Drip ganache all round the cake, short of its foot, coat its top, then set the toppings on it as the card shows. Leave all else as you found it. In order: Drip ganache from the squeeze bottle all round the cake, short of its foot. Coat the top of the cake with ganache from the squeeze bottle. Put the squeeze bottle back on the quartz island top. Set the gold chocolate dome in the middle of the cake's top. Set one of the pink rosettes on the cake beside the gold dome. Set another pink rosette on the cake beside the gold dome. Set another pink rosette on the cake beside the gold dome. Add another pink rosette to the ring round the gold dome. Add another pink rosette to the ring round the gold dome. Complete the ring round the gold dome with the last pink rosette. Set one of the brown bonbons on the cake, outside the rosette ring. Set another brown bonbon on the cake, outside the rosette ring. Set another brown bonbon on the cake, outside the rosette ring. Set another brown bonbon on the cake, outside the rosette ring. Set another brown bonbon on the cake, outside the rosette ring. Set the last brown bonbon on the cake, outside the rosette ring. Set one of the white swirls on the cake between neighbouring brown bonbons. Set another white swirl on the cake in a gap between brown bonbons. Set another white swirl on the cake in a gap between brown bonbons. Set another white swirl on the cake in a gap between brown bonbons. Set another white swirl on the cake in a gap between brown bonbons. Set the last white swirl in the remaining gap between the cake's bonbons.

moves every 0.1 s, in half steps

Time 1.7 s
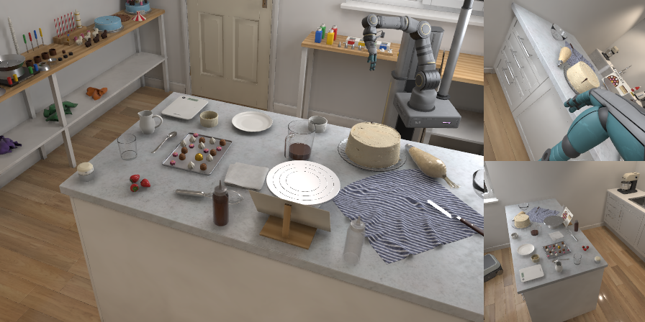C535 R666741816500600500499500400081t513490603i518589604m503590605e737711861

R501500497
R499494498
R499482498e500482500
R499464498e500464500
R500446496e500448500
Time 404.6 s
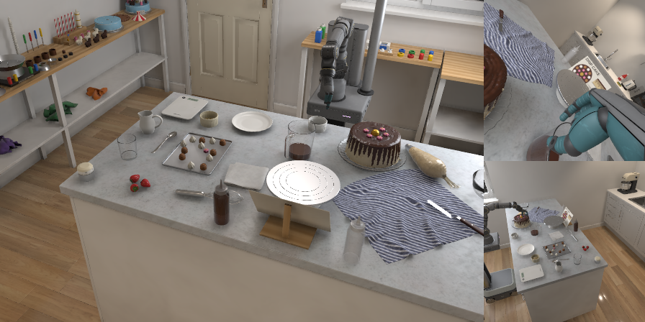C535 R589734692500600500481500402017t512519605i513560605m505537562e619685791

R365486507500542500500e486518463
R376486507500536500500
R396490507500526500500
R421492505501518502500
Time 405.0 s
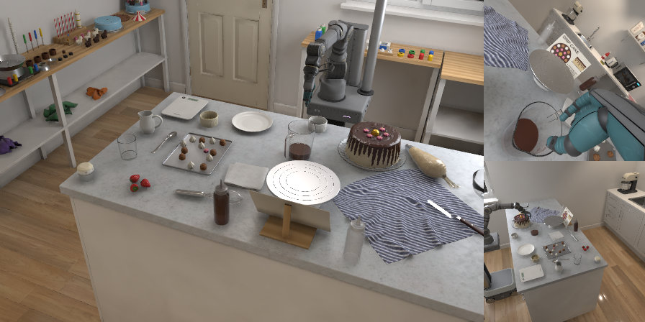C535 R569732693501600500461500408017t512519605i513560605m505537562e616688785

R451496502501510502500
hold
hold
hold
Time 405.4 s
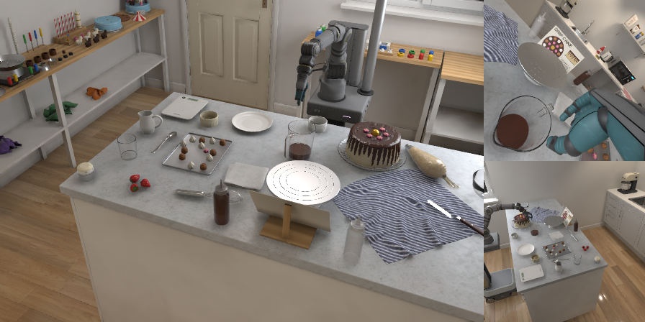C535 R563731693500600501457500410017t512519605i513560605m505537562e615689783

hold
hold
hold
hold
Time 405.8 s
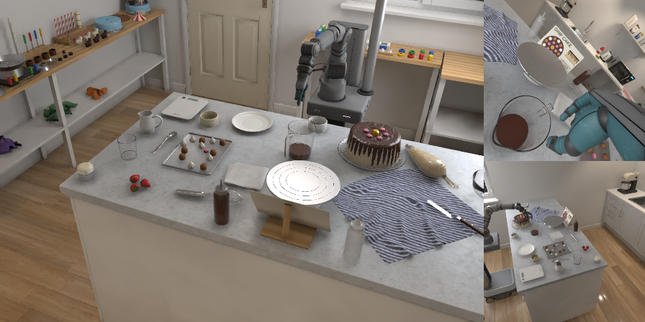C535 R563731693500600500457500410017t512519605i513560605m505537562e615689783

hold
hold
B500498500
B501490500
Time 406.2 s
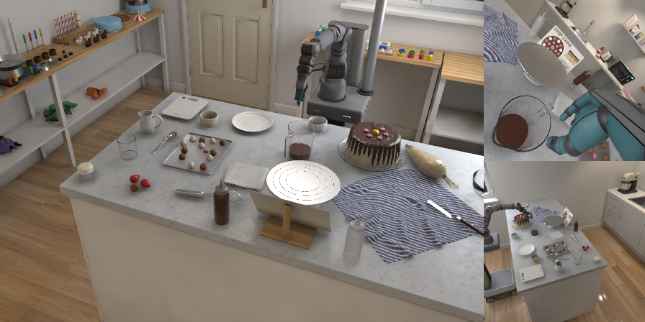C535 R563731693500600500457500410017t512519605i513560605m505537562e614689783

B502480500
B504469500
B505459501
B506450501
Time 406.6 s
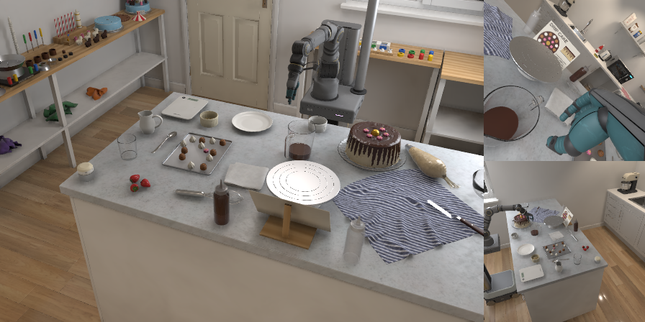C535 R551731696500600500457500410017t512519605i513560605m505537562e603689786

B507443501
B507438501
B508434501
B508432501
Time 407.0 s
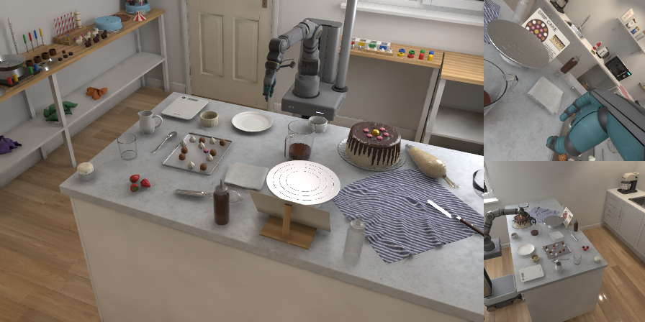C535 R527731703500600500458500409017t512519605i513560605m505537562e578689793

B508432501
B507434501
B507437501
B507442501
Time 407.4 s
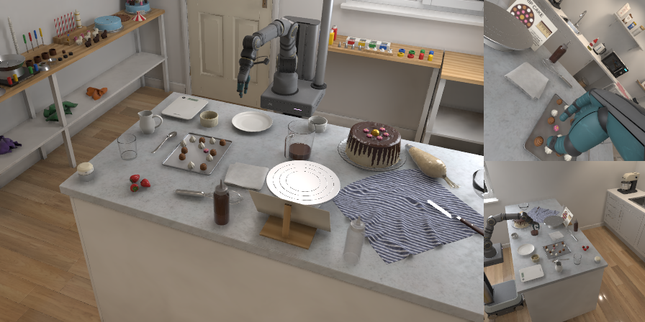C535 R499731711500600500458500409017t512519605i513560605m505537562e551689801

B506448500
B505457500
B504466500
B503477501
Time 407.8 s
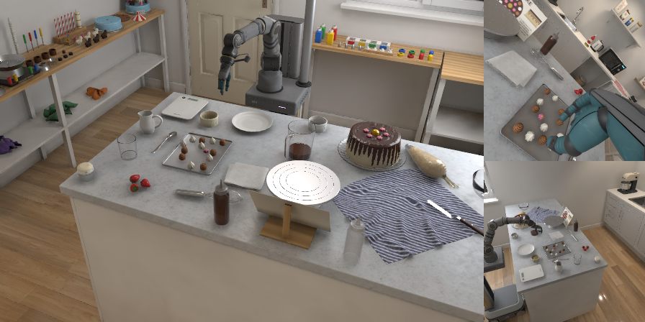C535 R481731716500600500458500409017t512519605i513560605m505537562e532689806

B502487501
hold
hold
hold
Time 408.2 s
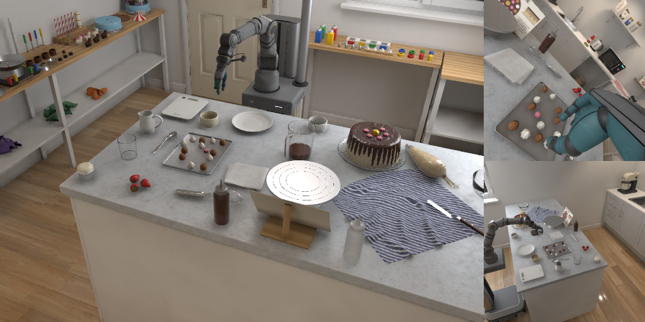C535 R478731717500600500458500409017t512519605i513560605m505537562e529689807

hold
hold
R488510483t500499500i500501500
R477522464498502501500
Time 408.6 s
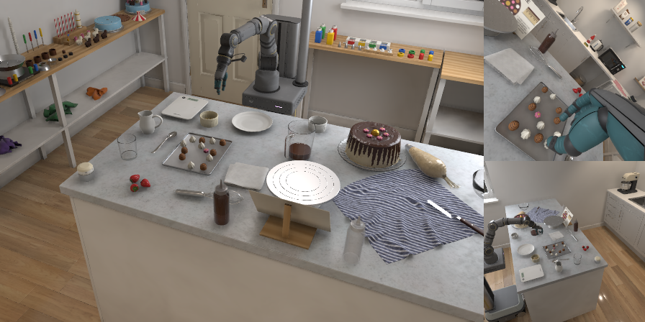C535 R478731716500600500458500409017t512519605i513561605m505537562e529689806

R463542437498506501500
R454556422496508502500
R450572413495510502500
R448584412495512502500
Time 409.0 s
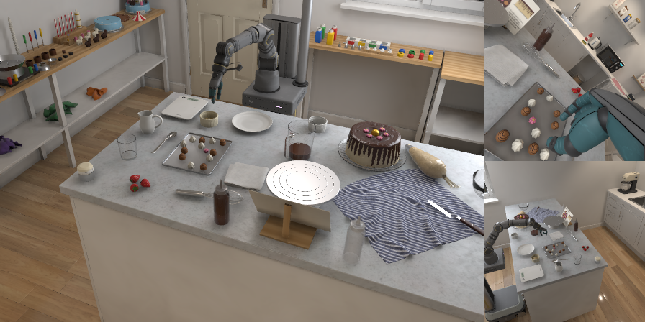C535 R472739706499600499455499411018t512518605i513561605m505537562e524698796

R449594415493514503500
R454604422493514503500
R460612430493514503500
R465618441493514503500
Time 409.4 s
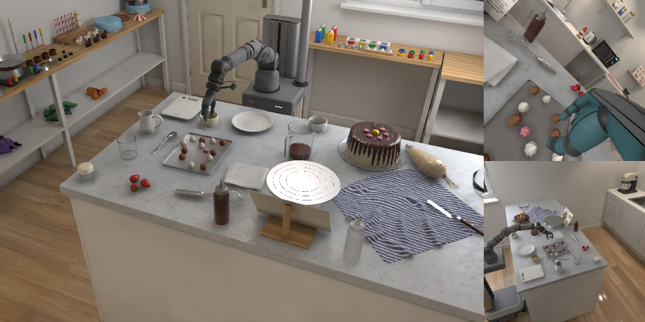C535 R464754693497600497448496414019t512518605i513561605m505537562e518713785

R473620455493512503500
R479618468495512502500
R488604479495508502500
R492582488496506502500
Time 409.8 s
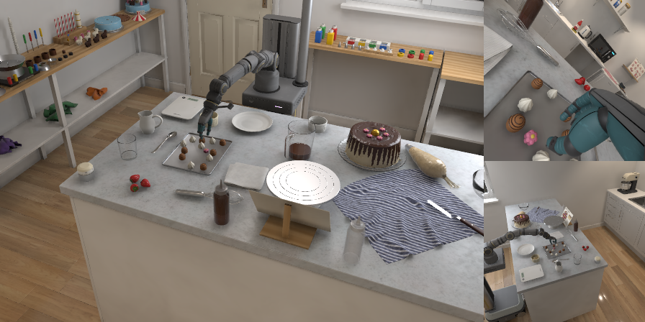C535 R461773687496600494443493418019t512518605i513561605m505537562e515725780

R498552495
hold
hold
hold
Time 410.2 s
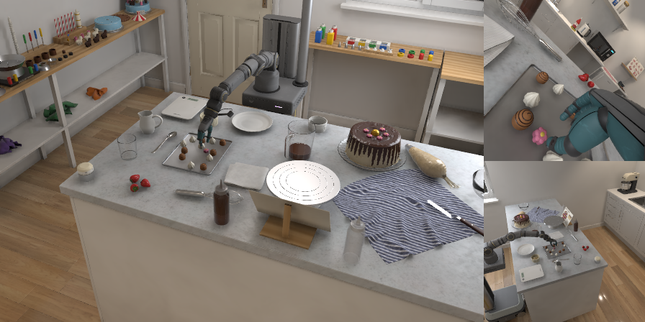C535 R461779686495600493442491419019t512518605i513561605m505537562e515728779

hold
R498500501
hold
hold
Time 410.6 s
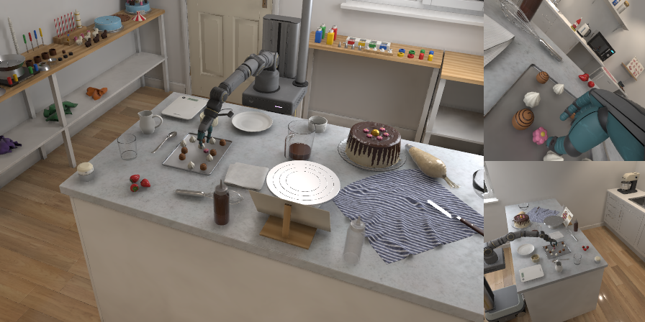C535 R460779686495600493442492419019t512518605i513561605m505537562e515728779

R502524499
R505546498
R506556499
R504546500
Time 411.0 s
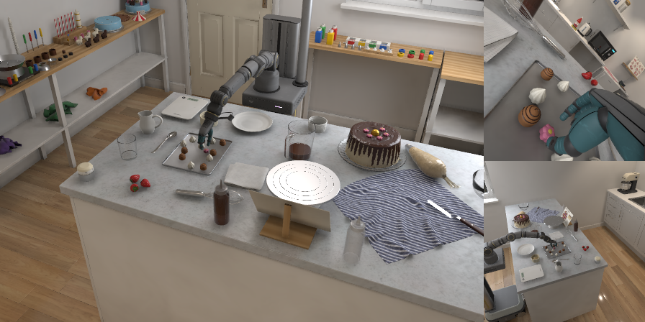C535 R461784685495600493442492419019t512518605i513561605m505537562e515730779

R501528502
hold
R498506501
hold
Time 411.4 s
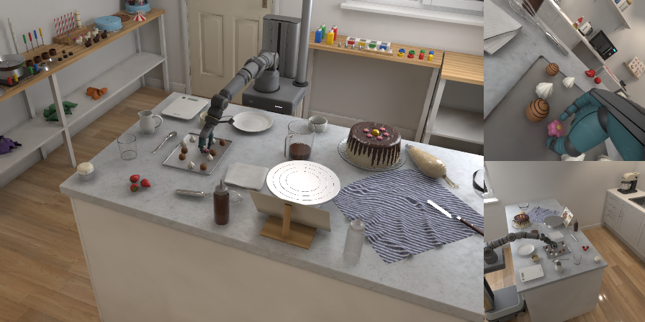C535 R461788685495600493442492419019t512518605i513561605m505537562e515731778

hold
hold
Rt500503500i500497500
Rt500506500i500494500
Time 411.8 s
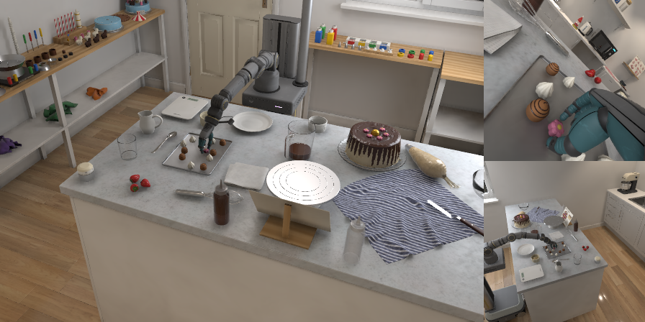C535 R461788685495600493442492419018t512518605i513561605m505537562e515731778

hold
Rt500505500i500494500
Rt500504500i500494500
Rt500502499i500496499
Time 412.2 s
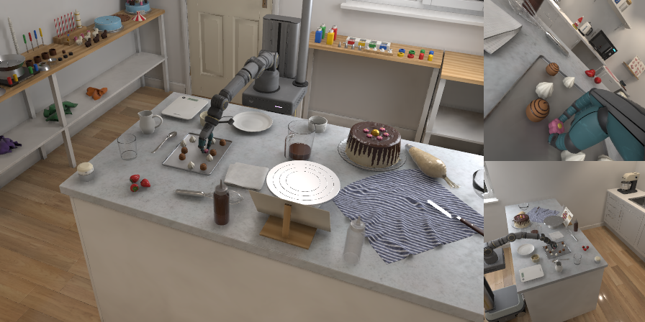C535 R461788685495600493442492419011t512523605i513556606m505537562e515731778

Rt501506498i501493498m500500498
Rt501507498m500500497
Rt501509498i501492498
Rm500500497
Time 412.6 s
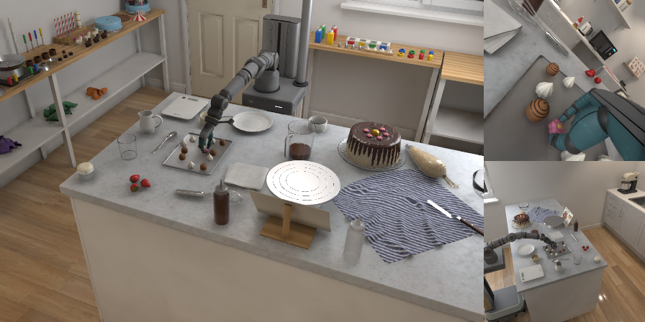C535 R461788685495600493442492419010t513523604i513555605m505537560e515731778

Rm500500497
hold
hold
R500476500m500500498
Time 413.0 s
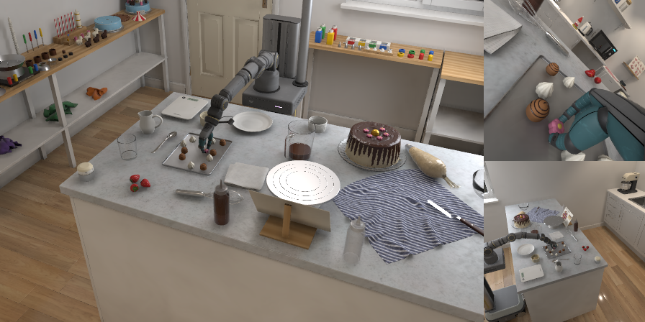C535 R461788685495600493442492419010t513523604i513555605m505537557e515731778

R501452502
R508418503500498500500
R517396508500496500500m500500498
R534382513500492500500
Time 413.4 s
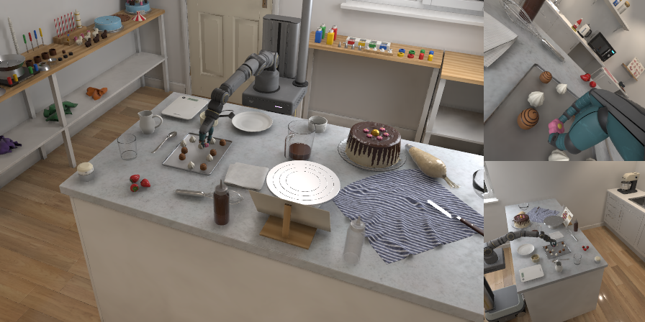C535 R462779686495600493443491419010t513523604i513555605m505537555e516726780

R555382521502486499500
R578392529504480498500
R594402535504474498500e557402545
R605412539504470498500
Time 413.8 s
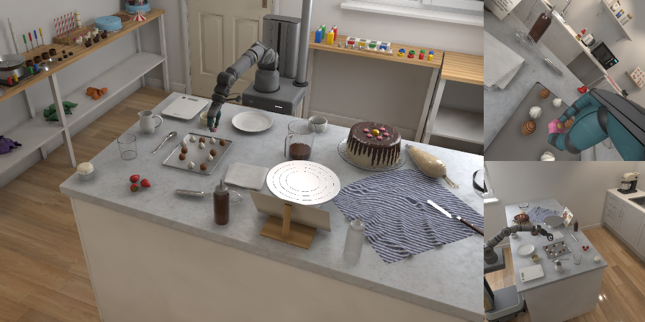C535 R472761689496600493450492414010t513523604i513555605m505537554e523711785

R610422541504468498500
R614430544504466498500
R618436544505466498500
R621442545505464498500
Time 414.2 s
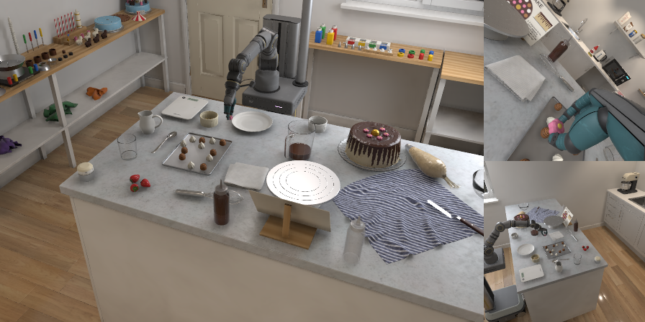C535 R490750696497600494466494406010t513523604i513555605m505537554e531698794

R623446546505462498500
R625452545505462498500
R626454547504462498500
R626458547504464498500
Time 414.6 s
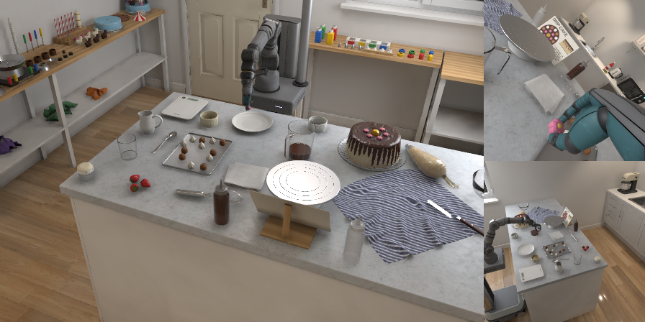C535 R510742703499600496486496401010t513523604i513555605m505537554e535690805

R628460546504466498500
R628462546504468500500
R628464546504468500500
R625468545504472500500
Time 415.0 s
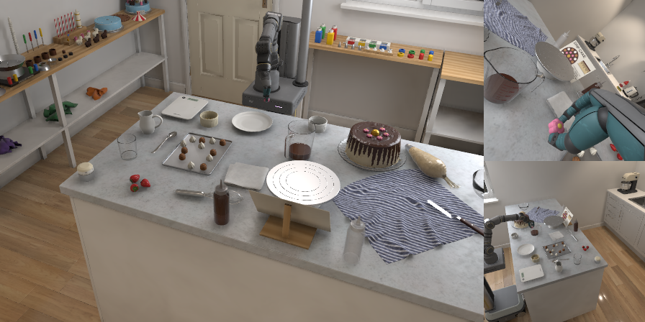C535 R530736710499600498504498400010t513523604i513555605m505537554e538685814

R618470544504476498500
R602476538504482498500
R580482532504486498500
R550488519
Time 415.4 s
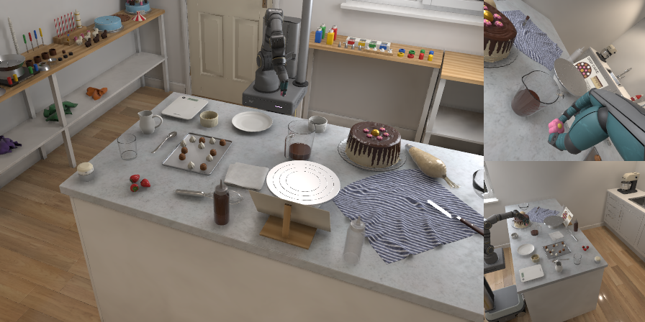C535 R547732716500600500515500401010t513523604i513555605m505537554e539683820

R526494510
hold
hold
Rt499508498
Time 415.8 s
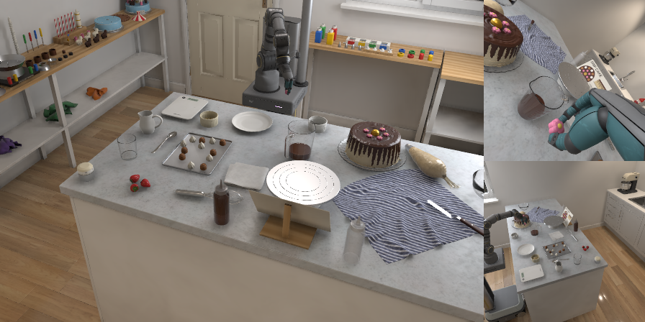C535 R551731717500600500517500401010t513523604i513555605m505537554e539683821

hold
hold
B499505500
B498515500
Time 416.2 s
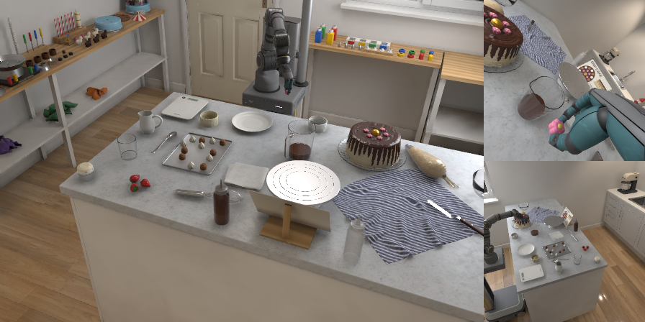C535 R551731717500600500517500401010t511524604i513555605m505537554e540683821

B497526499
Rt502508498 B495536499
B494545499
B493553499
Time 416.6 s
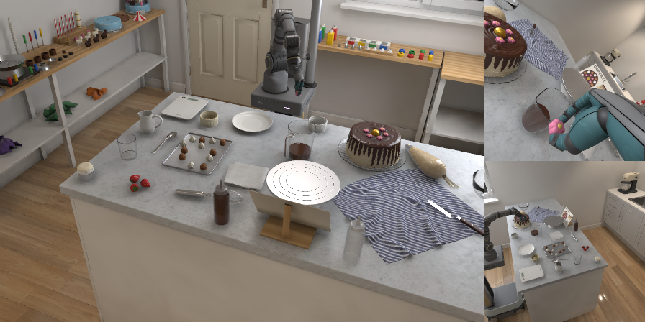C535 R565731714500600500517500401010t512524604i513555605m505537554e554683817

B492559499
B491564499
B491567498
B490569498
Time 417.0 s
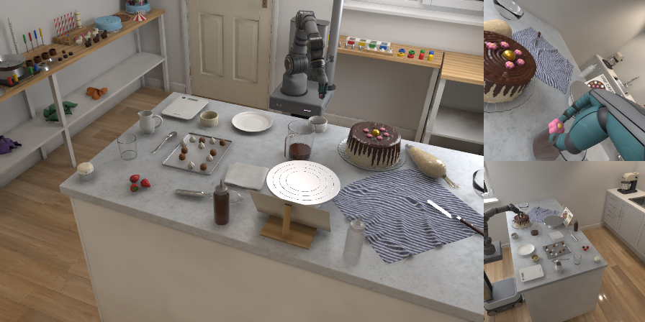C535 R590731707500600500516500401010t512524604i513555605m505537554e580683810

B490568498
B491566499
B492562499
B492557499
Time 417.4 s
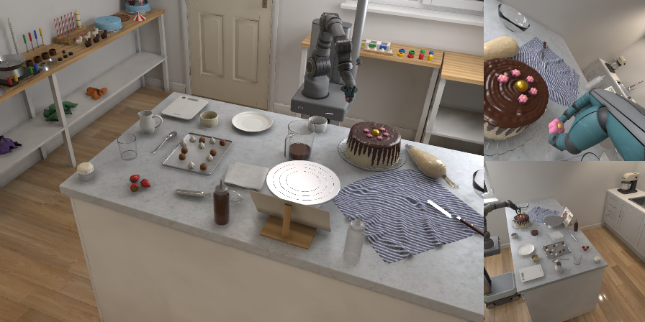C535 R618731700500600500516500401010t512524604i513555605m505537554e607683803

B493549499
B495541499
B496531499
B497521499
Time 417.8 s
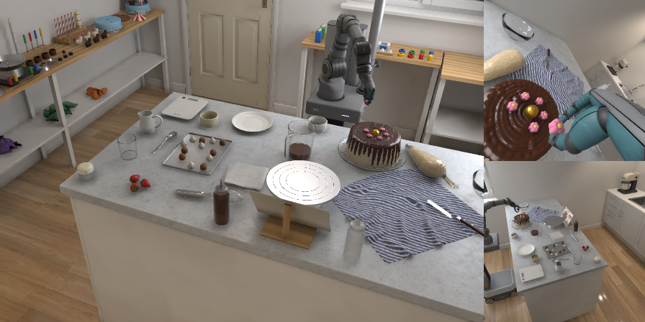C535 R635731695500600500516500401010t512524604i513555605m505537554e625683799

B498510500
hold
hold
hold
